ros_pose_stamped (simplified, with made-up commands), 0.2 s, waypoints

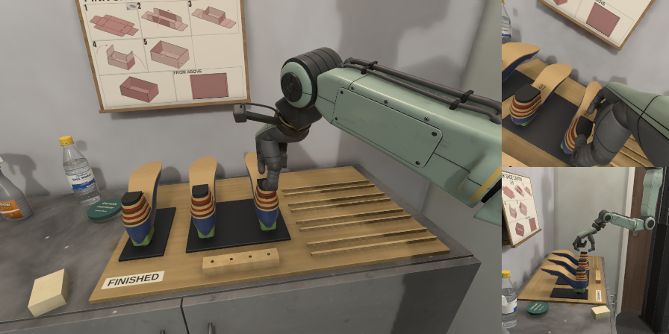R 555 40 160, 6 13 -99, 93 -36 1, 32, tips 22 21 132, 21 91 133, 8 52 89, -14 49 79. Base. Camera 144 282 423, 80 -41 -43, -47 -88 -5
pose: {position: {x: 0.5549, y: 0.0405, z: 0.1597}, orientation: {x: -0.824, y: -0.563, z: -0.059, w: 0.037}}
gripper: {position: 0.0321}
thumb: {thumb_x: 0.0217, thumb_y: 0.0208, thumb_z: 0.1318}
index: {index_x: 0.0212, index_y: 0.0915, index_z: 0.1328}
middle: {middle_x: 0.0081, middle_y: 0.0523, middle_z: 0.0892}
ring: {ring_x: -0.0137, ring_y: 0.0487, ring_z: 0.0792}
base: {forward: 0.0000, left: 0.0000, turn_left: 0.000}

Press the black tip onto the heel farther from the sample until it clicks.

pose: {position: {x: 0.5550, y: 0.0403, z: 0.1599}, orientation: {x: -0.824, y: -0.562, z: -0.060, w: 0.039}}
gripper: {position: 0.0320}
thumb: {thumb_x: 0.0216, thumb_y: 0.0209, thumb_z: 0.1319}
index: {index_x: 0.0209, index_y: 0.0918, index_z: 0.1329}
ring: {ring_x: -0.0137, ring_y: 0.0487, ring_z: 0.0787}
base: {forward: 0.0001, left: 0.0000, turn_left: 0.000}
